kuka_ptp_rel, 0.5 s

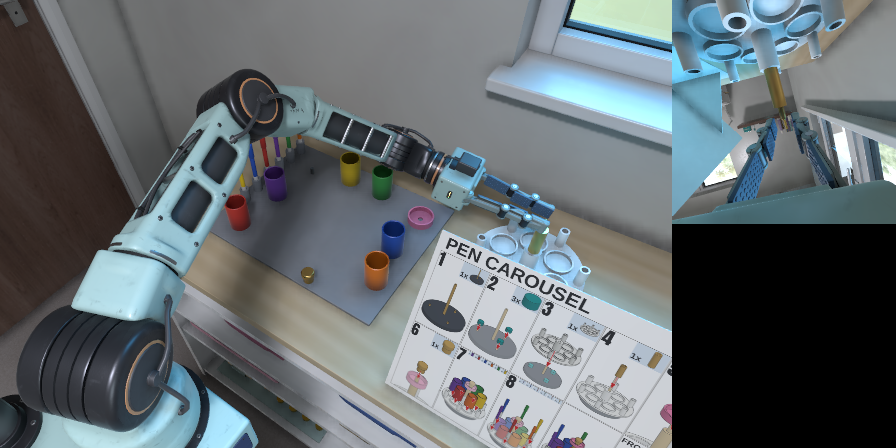R joints -21 76 -37 69 -54 59 -50, 664 -272 182, 10 -98 -17, 99 11 -1, 28. Torso joints 340. Base. Camera -7 -331 822, 53 40 -74, 57 -82 -4

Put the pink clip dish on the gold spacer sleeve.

PTP_REL {A1 6.25, A2 -14.65, A3 8.90, A4 -4.74, A5 12.05, A6 8.33, A7 -18.20}
